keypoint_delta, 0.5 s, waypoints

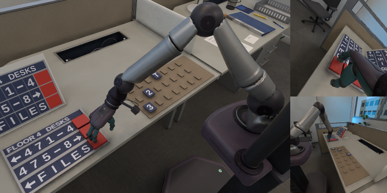R -96 748 490, 0 100 0, -73 0 -68, 69, tips 15 5 124, 24 89 125, 6 89 126, -10 41 66, -21 40 59. Base. Camera 794, 7 72 69, 99 -10 0

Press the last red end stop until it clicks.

R512502508497500497503500503t500500500i500500500m500500500r500500500l500499501 B500500500
